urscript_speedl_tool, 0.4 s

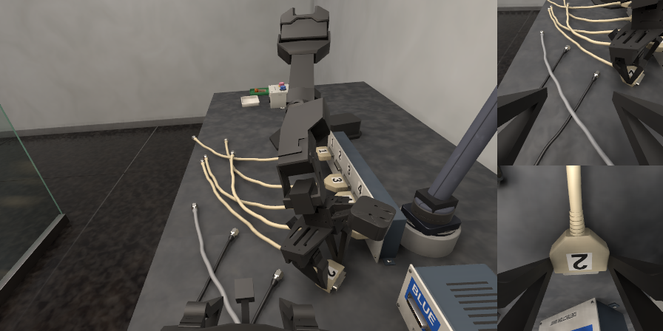R 108 395 293, 26 94 -22, 65 0 76, 52. L -21 299 179, -1 59 80, 100 6 -4, 66. Camera 414, -4 52 85, 100 8 0

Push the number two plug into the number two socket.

speedl(in_tool([0.016, 0.033, -0.174, -0.08, -0.01, -0.32]), a=5) # right
rq_move(72) # right
speedl(in_tool([0.000, 0.000, 0.000, 0.00, 0.00, 0.00]), a=5) # left
rq_move(0) # left
